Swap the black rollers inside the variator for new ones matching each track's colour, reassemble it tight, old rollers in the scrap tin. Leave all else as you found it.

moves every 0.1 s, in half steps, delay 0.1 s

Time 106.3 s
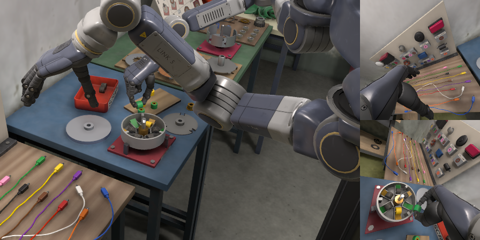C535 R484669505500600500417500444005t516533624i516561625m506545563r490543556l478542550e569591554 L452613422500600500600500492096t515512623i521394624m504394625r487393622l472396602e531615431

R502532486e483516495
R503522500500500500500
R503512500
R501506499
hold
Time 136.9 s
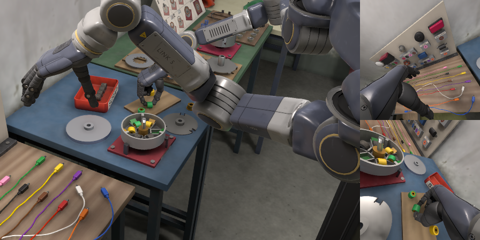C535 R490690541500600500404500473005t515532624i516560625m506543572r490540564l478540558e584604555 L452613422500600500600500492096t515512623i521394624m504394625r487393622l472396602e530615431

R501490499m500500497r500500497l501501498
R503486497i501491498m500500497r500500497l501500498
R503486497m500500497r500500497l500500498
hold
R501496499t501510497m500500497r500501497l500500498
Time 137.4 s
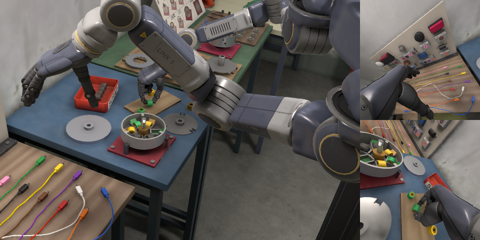C535 R490688541500600500404500473005t515532624i516560625m507544568r490540560l479540555e585603555 L452613422500600500600500492096t515512623i521394624m504394625r487393622l472396602e530615431

hold
Rt501509498m500500497l500501498
R501496499t501508498i501491497r499501498
R503486497i501492497m500501498
R503472494500498500500t501507498r500501499l500501499
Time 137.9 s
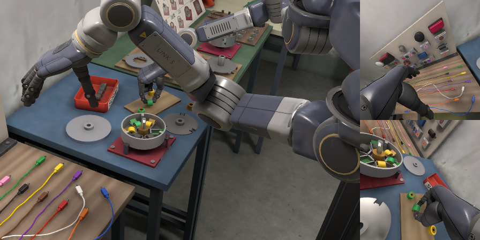C535 R490687541500600500404500473005t515532624i516560625m507544564r490541557l478541552e585603555 L452613422500600500600500492096t515512623i521394624m504394625r487393622l472396602e530615431

R504456479500488500500i501493498r500502499e503478503
R506446459501472501500t501509497i501491497e501482501
R510450440504450501500t501510497
R512462426506430503500t502511497i502489497
R513472416504420504500e474522498
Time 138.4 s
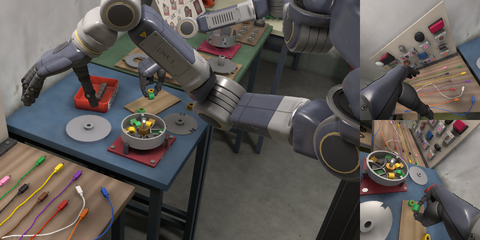C535 R491676534499600502411500454005t515532624i516560625m507545563r490543556l478542551e586599556 L452613422500600500600500492096t515512623i521394624m504394625r487393622l472396602e530614431

R513474416504420504500t501511497e460514498
R513476416503420506500t501510497e453510497
R513478416502420507500e445508494
R513480416502420507500t501508498i501491497e439506492
R515486418500426506500i501492497e432506488
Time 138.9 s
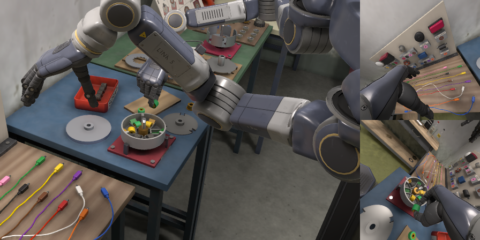C535 R494670511492600503468500405005t516532624i516560625m507545563r490543556l478542551e576603555 L452613422500600500600500492096t515512623i521394624m504394625r487393622l472396602e530615431

R514506427500446503500
R510524443500466503500t501508498
R506532467500484500500t501510497i501490497
R504532487500496500500t501511497
R501524499
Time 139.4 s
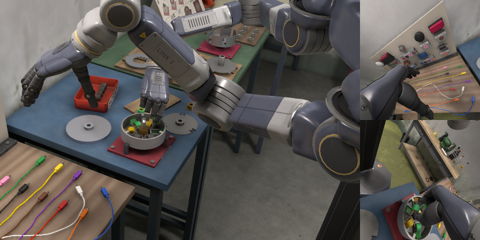C535 R497673494489599499512500401005t515532624i516560625m507545563r490543556l478542551e564606552 L452613422500600500600500492096t515512623i521394624m504394625r487393622l472396602e530615431

R503512500i502489497
R501504499
Rt501510497
Rt501509498i501491497
Rt501507498i501492497
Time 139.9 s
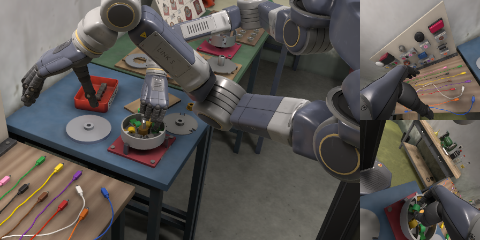C535 R497676494489599499512500401005t516532624i516560626m507545563r490543556l478542551e564609551 L452613422500600500600500492096t515512623i521394624m504394625r487393622l472396602e530615431

Rt501506499i501493498
R503504497i501494498m500500501r500499501
R503510497t501507498i501493498
R501516499501500499500
R501518499t500506498i500494498l501500501e490504496
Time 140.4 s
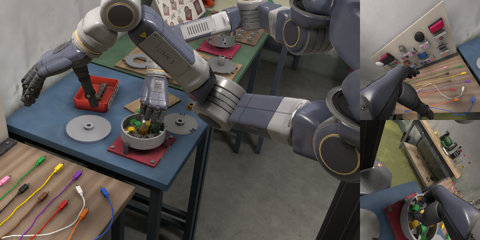C535 R497678494488599498512500401006t516532624i516560625m507545564r490542556l478542551e564610551 L452613422500600500600500492096t515512623i521394624m504394625r487393622l472396602e530615431

R503516497m500500501r500500501e493506496
R501510499t500508498i501492498e497506497
Rt501510497i502490497m499500500r500501500e496500499
Rt501511497m500500499r500501499l500500499
hold
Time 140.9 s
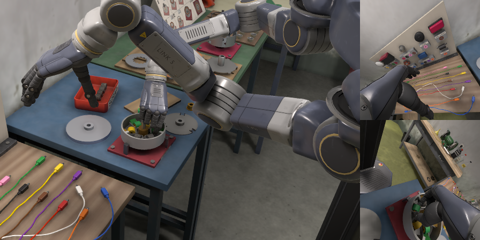C535 R497681494489599499512500401005t515532624i516560625m507545564r490542557l479542552e563610550 L452613422500600500600500492096t515512623i521394624m504394625r487393622l472396602e530615431

Rt501510497
Rt501507498i501492498
Rt500502499i500497499
R501498499t500499500i500501500
Rt500498500i500502500
